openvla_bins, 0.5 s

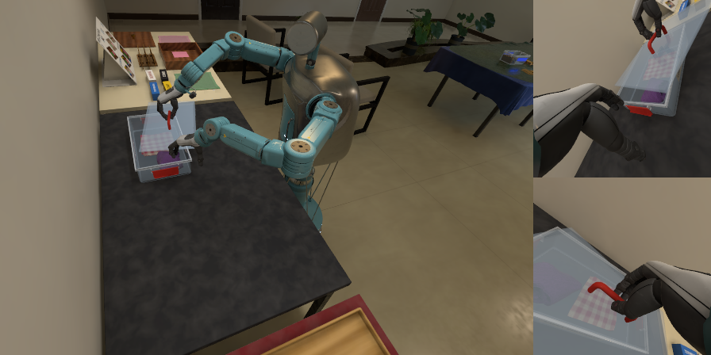R -428 -269 1186, -16 71 69, -97 2 -25, 5, tips 15 37 124, 24 57 125, 6 57 125. L -296 -72 1015, -23 67 70, 94 34 -2, 88, tips 15 4 125, 24 -99 125, 6 -98 125. Base. Camera 850, 12 -71 -69

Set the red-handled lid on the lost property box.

128 128 128 128 128 128 0 128 128 128 128 128 128 128 128 128 128 128 128 128 128 128 235 128 128 128 128 128 128 128 128 128 150 85 149
